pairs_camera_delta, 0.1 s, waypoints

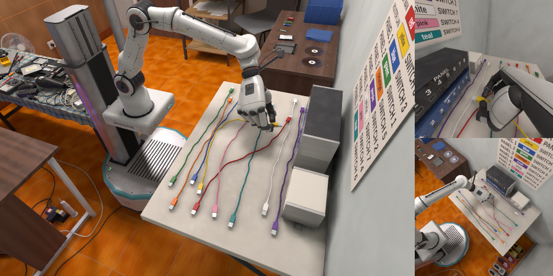R 238 -43 895, 51 71 48, -37 69 -62, 0, tips 25 52 154, 27 81 157, 9 64 89, -15 61 79, -31 60 72. Base. Camera 698, -5 -68 -73

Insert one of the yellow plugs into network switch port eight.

position x=-6 y=+62 z=-29 rotation rx=-0.2 ry=+2.1 rz=+2.5 thumb thumb_x=+1 thumb_y=+11 thumb_z=-5 index index_x=+0 index_y=-10 index_z=-6 middle middle_x=+0 middle_y=+0 middle_z=+0 ring ring_x=+0 ring_y=+0 ring_z=+0 little little_x=+1 little_y=+0 little_z=+0 | base forward=+0 left=+0 turn_left=+0.0
